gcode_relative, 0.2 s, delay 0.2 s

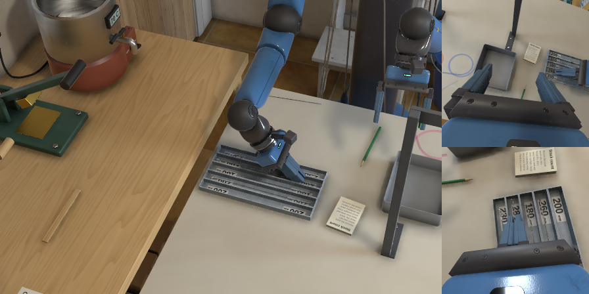R 615 -107 21, 5 63 -78, 100 -8 0, 4. L 536 111 198, 63 2 -78, 3 -100 0, 94. Camera 1756 120 1453, -62 -23 -75, -29 96 -5

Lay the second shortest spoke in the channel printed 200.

T1 G91 G1 X-0.7 Y0.3 Z11.4 A0.0 B0.0 C0.0 S6.8
T2 G91 G1 X-0.1 Y-0.3 Z0.5
